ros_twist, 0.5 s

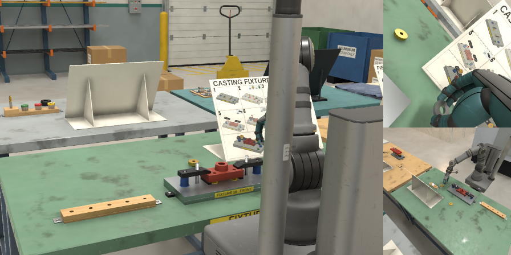R 472 -191 101, 1 -1 -100, 100 3 1, 20, tips 12 21 105, 20 53 105, 5 55 106. Base. Camera -764 694 578, 86 -43 -28, -44 -90 2

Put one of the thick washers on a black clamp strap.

twist: {linear: {x: -0.089, y: 0.160, z: 0.010}, angular: {x: -0.01, y: 0.00, z: 0.35}}
gripper: {position: 0.005}
thumb: {thumb_x: 0.000, thumb_y: 0.000, thumb_z: 0.000}
index: {index_x: 0.000, index_y: 0.000, index_z: 0.000}
middle: {middle_x: 0.000, middle_y: 0.000, middle_z: 0.000}
cmd_vel: {linear: {x: 0.000, y: 0.000}, angular: {z: 0.000}}
